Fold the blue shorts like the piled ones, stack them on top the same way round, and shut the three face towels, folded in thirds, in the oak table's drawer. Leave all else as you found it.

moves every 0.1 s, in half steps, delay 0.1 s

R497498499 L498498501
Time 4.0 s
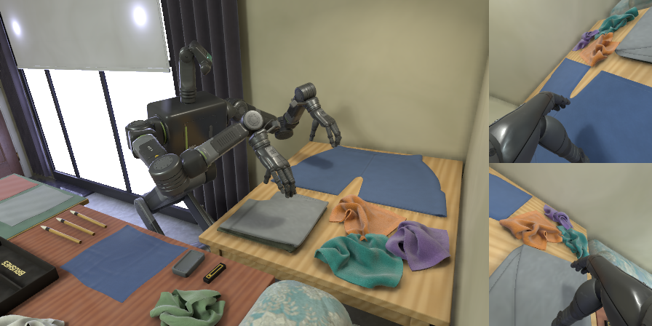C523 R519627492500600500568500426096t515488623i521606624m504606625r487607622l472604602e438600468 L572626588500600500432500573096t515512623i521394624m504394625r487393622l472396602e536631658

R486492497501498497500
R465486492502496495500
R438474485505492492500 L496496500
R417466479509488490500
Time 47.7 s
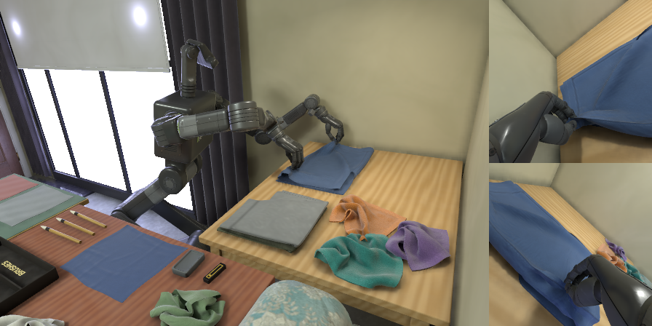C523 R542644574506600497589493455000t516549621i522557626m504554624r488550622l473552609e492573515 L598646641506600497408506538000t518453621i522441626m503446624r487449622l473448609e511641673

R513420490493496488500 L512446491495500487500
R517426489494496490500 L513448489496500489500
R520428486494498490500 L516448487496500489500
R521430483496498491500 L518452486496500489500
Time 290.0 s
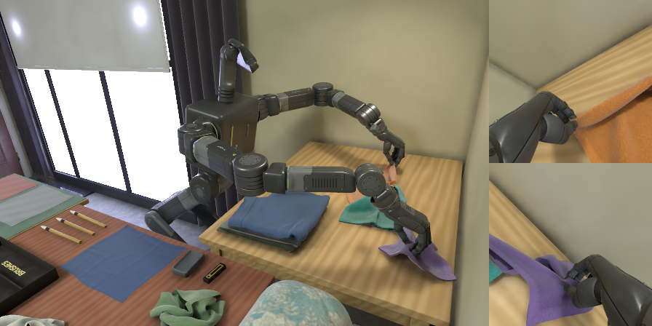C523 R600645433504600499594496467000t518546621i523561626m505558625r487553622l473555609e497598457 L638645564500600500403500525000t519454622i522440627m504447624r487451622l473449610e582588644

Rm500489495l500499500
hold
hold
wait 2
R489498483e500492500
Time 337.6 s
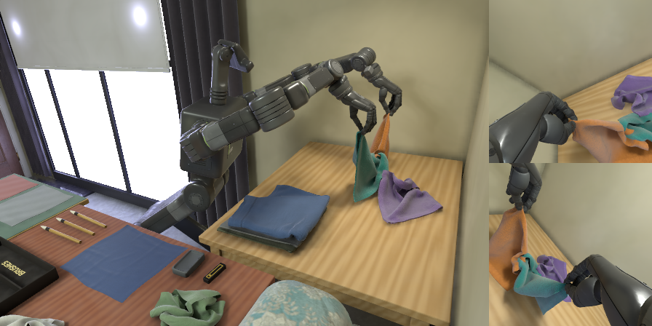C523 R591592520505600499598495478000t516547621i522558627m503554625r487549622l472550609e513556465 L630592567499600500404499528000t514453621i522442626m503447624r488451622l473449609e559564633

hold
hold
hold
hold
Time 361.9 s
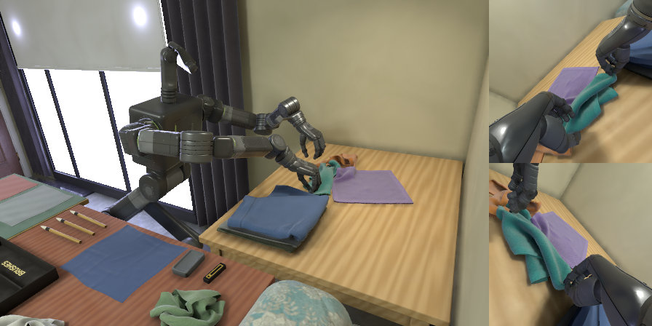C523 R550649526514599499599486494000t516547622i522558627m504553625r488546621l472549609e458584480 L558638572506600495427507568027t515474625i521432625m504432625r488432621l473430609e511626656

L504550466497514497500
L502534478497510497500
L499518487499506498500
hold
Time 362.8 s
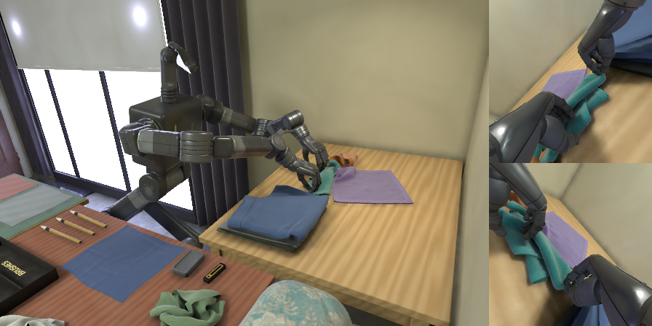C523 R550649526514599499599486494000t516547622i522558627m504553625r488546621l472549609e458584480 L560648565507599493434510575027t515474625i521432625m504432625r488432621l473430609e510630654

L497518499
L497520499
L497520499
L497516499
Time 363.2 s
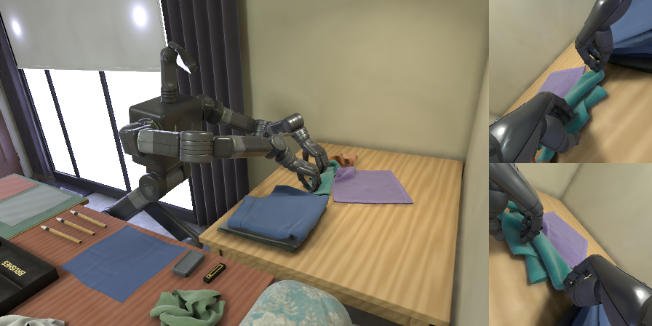C523 R550649526514599499599486494000t516547622i522558627m504553625r488546621l472549609e458584480 L560652565507599493434510575027t515474625i521433625m504433625r488432621l473430609e509632654

L497514499
L497510499r499500500
hold
hold
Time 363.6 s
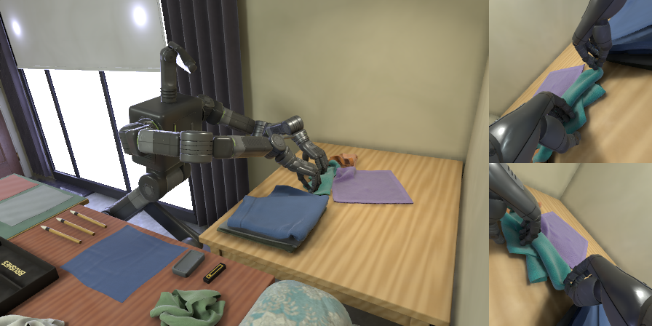C523 R549649526514599499599486494000t516547622i522558627m504553625r488546621l472549609e458584480 L560653565508599492434511574026t515474625i521433625m504433625r487432621l473430609e508633654

Lm501499501
L497506499501500502500t500497499i501500500r500505500l500505500
Lt500490498i500504499m500501500l500506500
L497506499498500501500t500497500i500503500m500503500r500503500l500503500
Lt501490497i500505499r500503500l500502500
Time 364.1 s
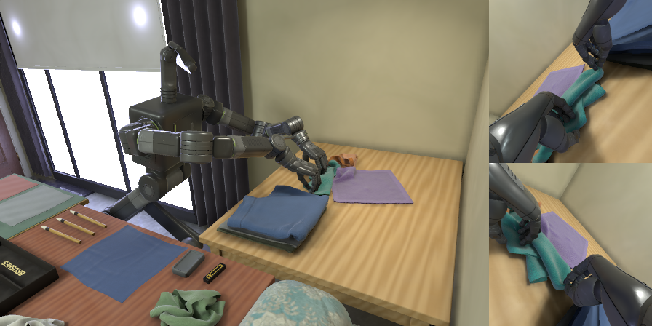C523 R550649526514599499599486494000t516547622i522558627m504553625r488546621l472549609e458584480 L560653565508599492434511574019t515469623i521435625m504434625r487436621l472434610e508633654

L496506501497500499500t502477491i499513496m500507498r500503500l500502500
Lt505463481i499520492m500511496l500503500
L497504499499500498500i499518493m500510496r500502500
L497502499497500499500t504474485m500508497r500503500l500503500
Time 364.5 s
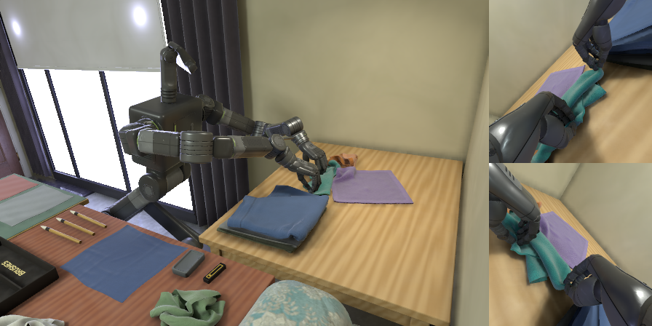C523 R550649526514599499599486494000t516547622i522558627m504553625r488546621l472549609e458584480 L560654565509599490434514574000t516456620i520440623m504441623r487439621l472437610e508634655

L497504499497500497500t504473485i500519493r500503500
L498504501497500497500t505473484i500520492m501508497r500503500l500503500
L498502501496500495500t504472484i500521492r500503500l500503500
L498502501494500496500t504472483i499522491m501509497r500503500
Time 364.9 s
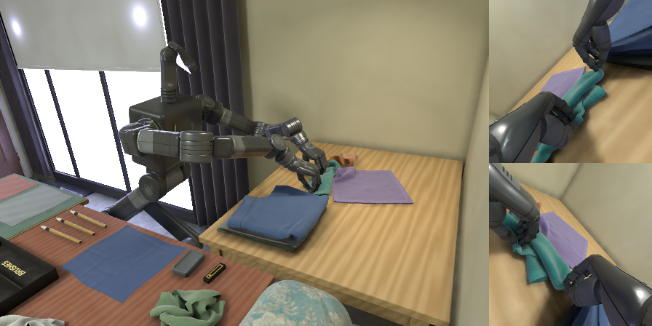C523 R549649526514599499599486494000t516547622i522558627m504553625r488546621l472549609e458584480 L560654565512598487435518574000t517455620i521440624m504442623r487442621l472441610e507635656

L498502501494500496500l500502500
Lt503471483m500510497r500502500
Lt504472484l500501500
Lt504473484i499522491r500502500l500501500
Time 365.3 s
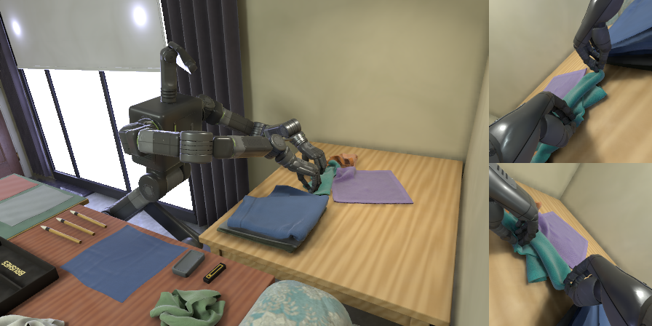C523 R549649526514599499599486494000t516547622i522558627m504553625r488546621l472549609e458584480 L560654565514598484436521573000t516454620i520439625m503443624r487444621l472443610e506635658

Lt505471482i499524490m501510496r500502500l500502500
L498502501t506470482
Li501525490
Lm501510496r500501500l500501500
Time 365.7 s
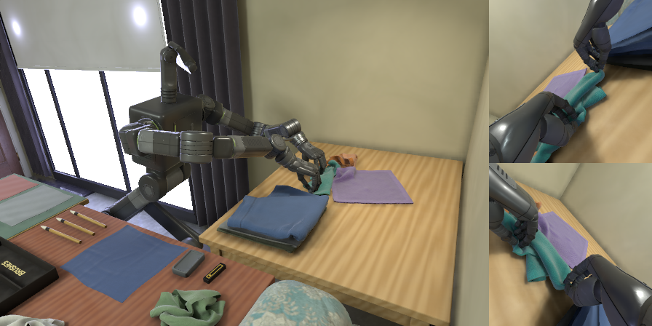C523 R550649526514599499599486494000t516547622i522558627m504553625r488546621l472549609e458584480 L560654565514598484436521573000t518454620i524440625m503444624r487446621l473444610e506635658

Lt503470481i495525489
Lr500501500
Li500526488
Lm501511495r500501500l500501500
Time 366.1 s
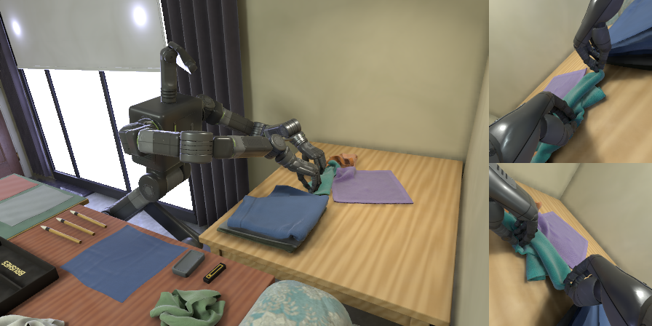C523 R550649526514599499599486494000t516547622i522558627m504553625r488546621l472549609e458584480 L560654565514598484435521573000t518454621i523439626m503444624r487448621l472446610e506635658

hold
hold
Lt503470481
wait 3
L497490499503500501500
L499476498504500505500
L504460494507500506500
L508448493507500506500i497527488
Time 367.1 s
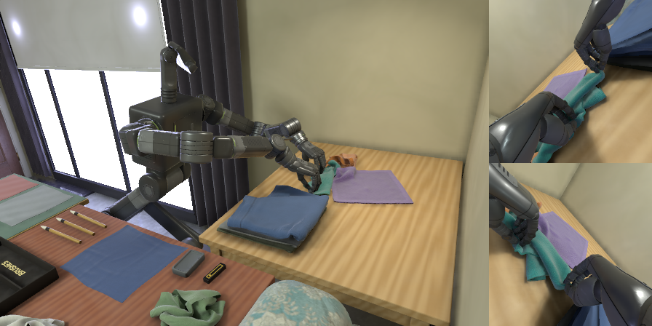C523 R550649526514599499599486494000t516547622i522558627m504553625r488546621l472549609e458584480 L560652565512598486435519574000t518453621i523439626m503445624r487448621l473446610e508633656

L510442492507500506500t503469481
L514442492507500506500
L520444490506500504500r500501500
L524448491506500504500l500501500
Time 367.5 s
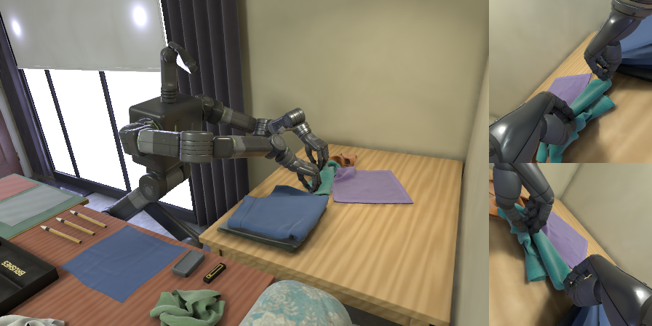C523 R550649526514599499599486494000t516547622i522558627m504553625r488546621l472549609e458584480 L562643563509599490435514574000t517453621i521439626m503445624r487448621l473446610e511629652

L524458491m502510495
L519468493503500503500
R497498499 L511482496503498501500
L503490497i499528488
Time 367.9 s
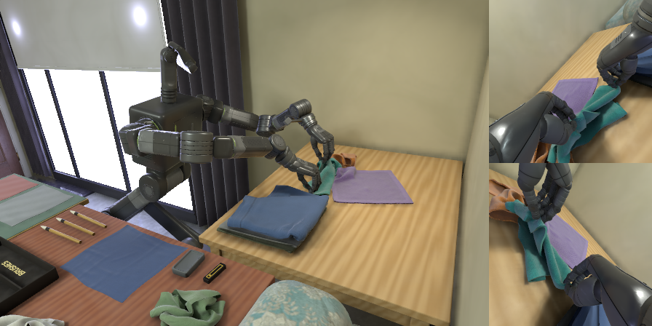C523 R550649526514599499599486494000t516547622i522558627m504553625r488546621l472549609e458584480 L567634562506600493434509575000t517453621i521439626m504445624r487449621l473447610e516622645

hold
Lt504469480
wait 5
R502486499501502502500 L500494500
R506470500 L504490499500502500500
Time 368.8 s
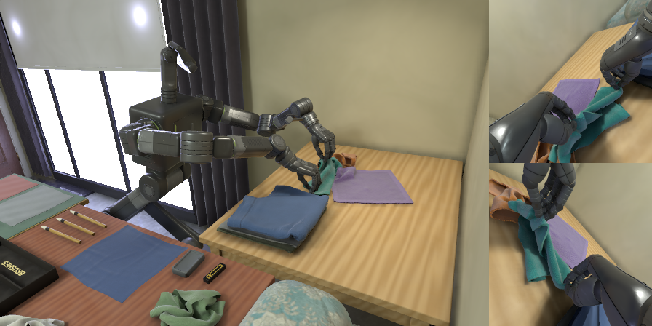C523 R550649526514599499599486494000t516547622i522558627m504553625r488546621l472549609e458584480 L568634562506600493434509574000t517453621i521439626m504445624r487449621l473447610e516622645

R513452499501504502500 L508482499
R516444498499504503500 L510478498
R518438497500504504500i498483493 L510476498503502501500
R519434499500504504500t501514493i498482493 L512474498
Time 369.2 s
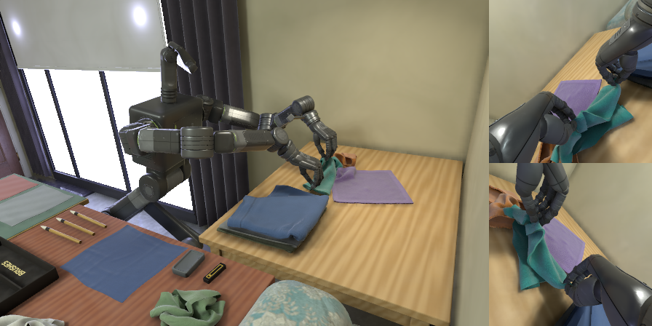C523 R552641526512599499599488492000t516547622i522558627m504553625r488546621l472549609e459579483 L570631562506600493435509575000t517453621i521439626m504445624r487449621l473447610e517620643

R517434500501504504500t502515493 L512474498
R516436498501506504500t502516493 L510474498500502500500
R514436499t502517492i498481493m501493497r500499500 L511472500
R514436499499506503500i498481492 L511472500500502500500
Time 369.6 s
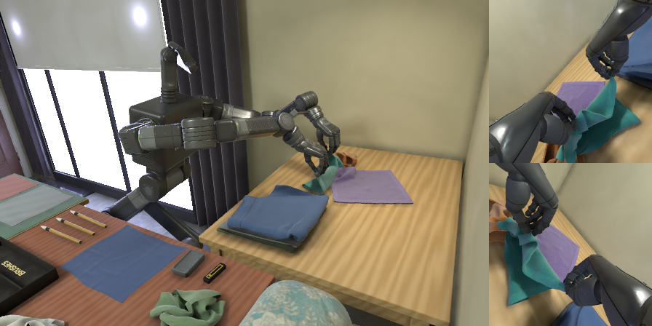C523 R556630526510600499599490489000t516547622i522558627m504554625r488546621l472549609e460575486 L572627561505600494435508576000t517453621i521439626m504445624r487449621l473447610e518618642

R514436499499504503500t502518491i497480492 L511472500
R514434497500504504500t501519490m500492496 L508472499502502499500
R514428497501504504500t501520490i495479492 L510468498
R514422497501506502500t501521489i495479491 L510464498503500501500
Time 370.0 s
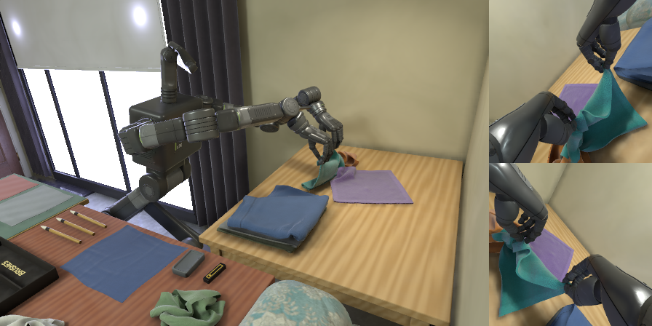C523 R559618525507600499599493486000t517547622i525558627m504554626r488545621l472549609e462570490 L575623562505600494436508577000t517453621i521439626m504445624r487449621l473447610e519614640

R514420497500506500500t501522489i494478491m501491496r500499499 L511462500
R514418497500506500500t501523488 L511460500
R513420499t500524487m502492496 L511460500
R510426498500504500500t500525486m502492495 L509464501
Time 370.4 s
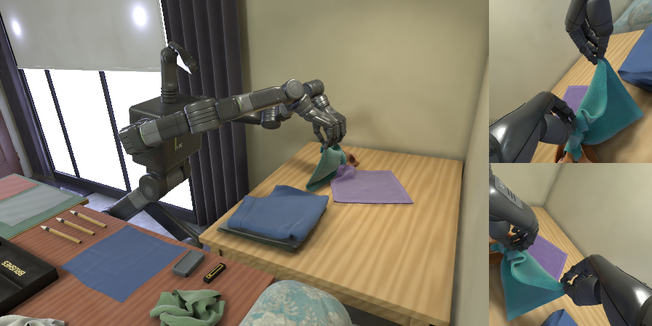C523 R562603525506600499598494482000t519546622i530555627m503552625r488544620l472549609e463565497 L577616562504600495436507577000t517453621i521439626m504445624r487449621l473447610e521609637

R507444497500504500500t500526485i489480491 L507472502e506474493
R504458499500506500500t500527485i489479491m500491495r500499500 L505480502503500501500
R498480501t500528484 L500488506
R491496504500504500500t501528484i490478490 L497496508503502501500
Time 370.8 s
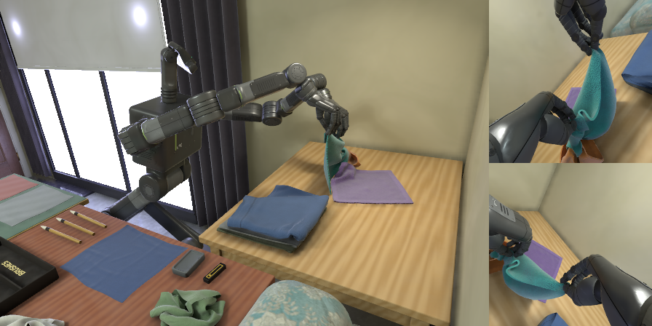C523 R564592525506600499598494479000t519547622i529556627m505552625r488543620l472549609e465561503 L579611562504600496436506577000t517453621i521439626m504445624r487449621l473447610e522604635

R481514507t502529483i492476489 L488506513
R472524511500502500500 L481514518501502502500
R463534516t504530482i494474488m502490495 L475518523
R457542521500502500500t504531481 L470522527503502501500
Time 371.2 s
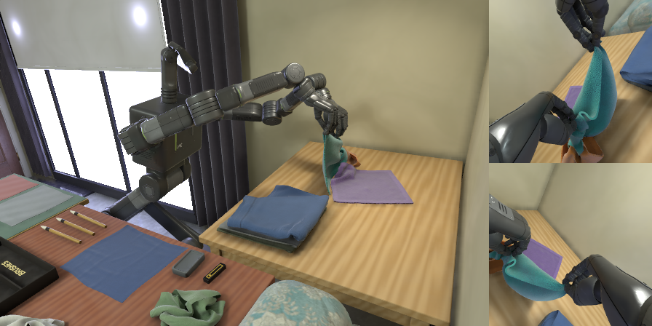C523 R561595527505600499597495478000t517547622i525556627m503552625r488543620l472549609e463561499 L577612565503600497437505578000t517453621i521439626m504445624r487449621l473447610e521607639

R452548525i494473488m501489495 L466526528503502501500
R448552527t503532480i494473487m500489494e485496473 L463530532503502503500
R445554530t504535478i494471486m501488494r501499499e489500476 L460530530
R445556530500502500500t505536477e489504478 L458530531503502503500
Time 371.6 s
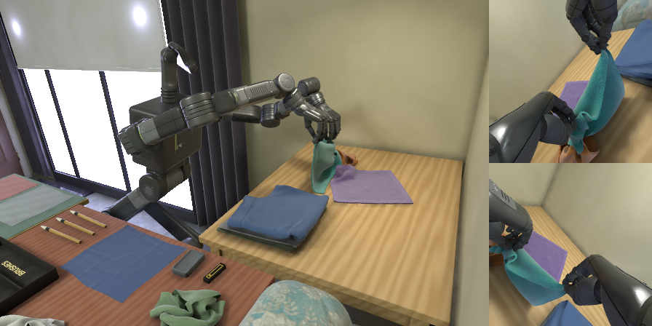C523 R553604532506600498597494477000t517547622i524556627m503551625r488543620l472549609e459560493 L571618571502600498438503578000t517453621i521439626m504445624r487449621l473447610e519612647

R445558530e492510479 L458530531
R446554527e495506487 L460530530
R450548526501502502500m497487493 L461528528503502501500
R452546525r500501500 L464526525503502503500
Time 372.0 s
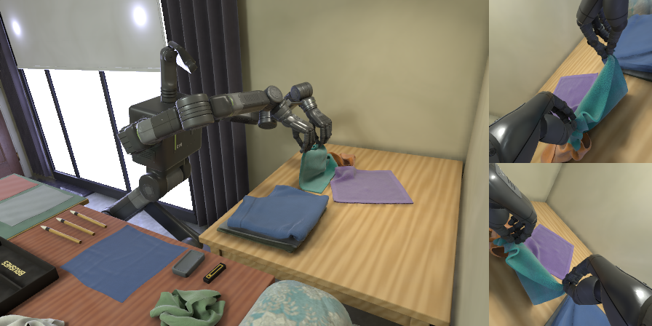C523 R543616538506600498597494476000t519547623i525556627m508552626r489542619l472549609e458561490 L564624577501600499439502579000t517453621i520439626m504445624r487449621l473447610e516617656

R456540524500502500500 L466520524503504503500
R455542522i495470485 L466522524504504505500
R455540522i495469485 L464522525506504504500
R456540524502502499500 L466522524506502504500
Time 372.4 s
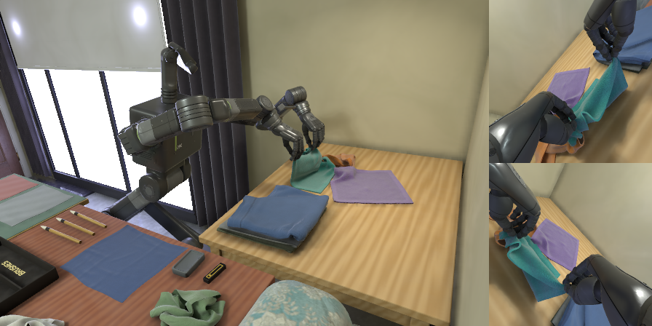C523 R535623542506600498597494475000t517548622i523557627m504552625r489543619l472549609e457562489 L558629581499600501440499580000t517453621i520439626m504445624r487449621l473447610e513619660

R456540524 L466524524505504502500
R456540524499502498500 L466524524505504502500
R456540524 L466522522503504503500
R456540524500502500500 L464522525504502505500
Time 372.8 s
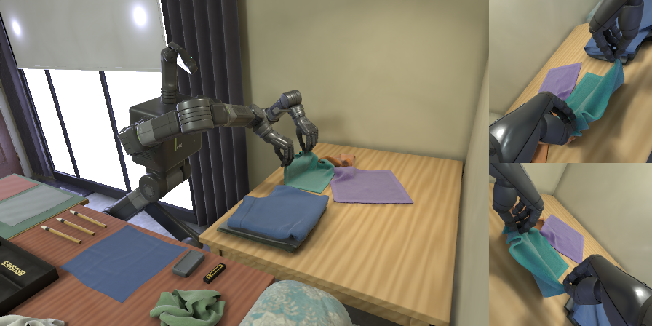C523 R527631547506600499596494473000t517547623i523557627m504552625r489543619l472549609e458564489 L552634586498600504442495582000t517453621i520439626m504445624r487449621l473447610e510621666

R456540524500502500500 L464522523504504505500
R456538524 L466520522506504504500
R461532522 L470518518
R471522513500502500500 L476512516503502501500
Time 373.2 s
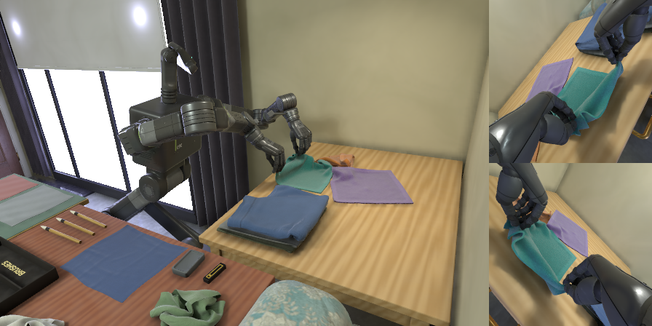C523 R519639552507600498596493473000t517547623i523557627m504552625r489543619l472549609e461567491 L546638591495600507444491583000t518453621i520439626m504445624r487449621l473447610e507622672

R481512507
L493500503
hold
hold
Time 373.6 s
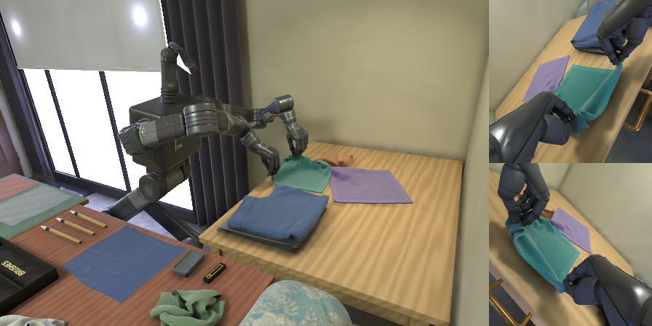C523 R515643554507600498596493472000t517547623i523557627m504552625r489543619l472549609e462568492 L543640593495600508445490583000t518453621i520439626m504445624r487449621l473447610e505622675

hold
R494502502 L497504503503500501500
R491506504500502500500 L496512506503502501500
R485512506500504500500 L497522508503502501500
R481514507 L498526507503504501500
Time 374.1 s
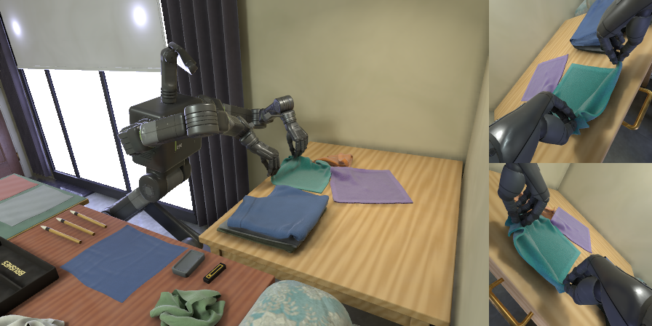C523 R515643554507600498596493472000t517547623i523557627m504552625r489543619l472549609e462568492 L543642594494599509446489583000t518453621i520439626m504445624r487449621l473447610e504622675

R481518507500504500500 L498528507503504501500
R483518505499504498500 L500528504503504501500
R484520504499506498500 L502528499497504497500
R486520503500506500500 L502528495492506495500
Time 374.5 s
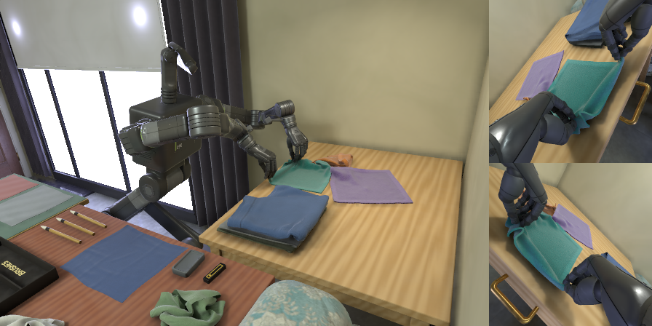C523 R512647556507600498595493469000t517547623i523557627m504552625r489543619l472549609e464570494 L543647595493599511448488584000t518453621i520439626m504445624r487449621l473447610e503624676

R488518502500506500500 L503524492491506493500
R492512501500504500500 L503516492492504495500
L502508493
hold
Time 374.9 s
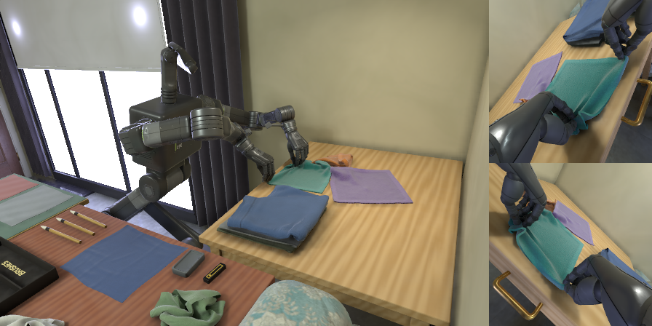C523 R510650556507600498594493466000t517547623i523557627m504552625r489543619l472549609e465572495 L544652594497600505451494587000t518453621i520439626m504445624r487449621l473447610e500626678

hold
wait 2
L496500501499500498500t503472483i499526489m500509496
L493502505t500487494i500517494m500504498r500496501l500497500
L492502507497500499500t498507502i500504498m500496500r500490501l498491500
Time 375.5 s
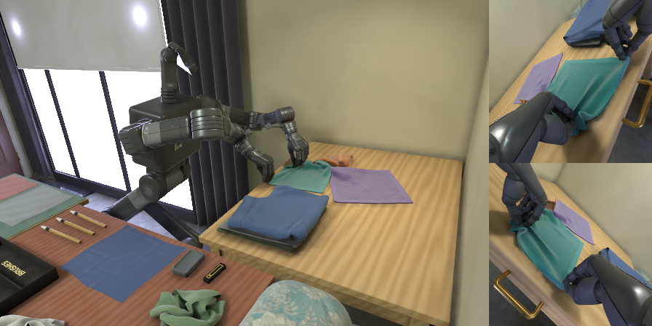C523 R510651556507600498594493466000t517547623i523557627m504552625r489543619l472549609e465573496 L544653594498600504451496587000t518453621i522439626m503445624r487450621l473447610e499626679

R497498499 L493502509497500499500t496512504i498503499m501496501r500492500l501494500
L493500509t496520504i499498499m501491501r500489500l500492500
L494500507499500498500t496515503i499500499m500495501r500494500l501497500
L494500507497500499500t498517500i500493499m500490500r501489500l500493500
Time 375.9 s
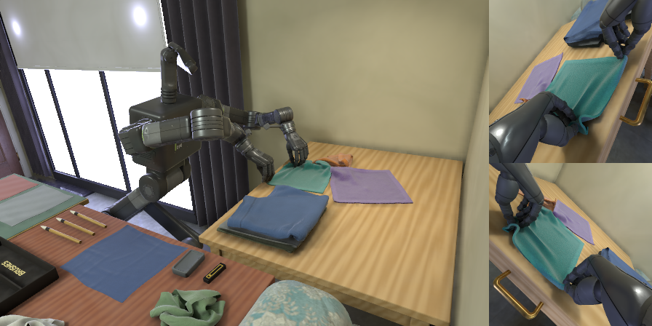C523 R510651556507600498594493466000t517547623i523557627m504552625r489543619l472549609e465573496 L543653595499600502451497587008t516463624i521440626m504441625r487440621l473439610e498626681

L494500507t500503500i500497500m500494501r501495500l500497500
L492498507497500499500t501503500i500492500m500489501r501490500l500493500
L492498507t501499500r500493500
L492498507497500499500t501506499i499489499m500486500r500488499l500491500
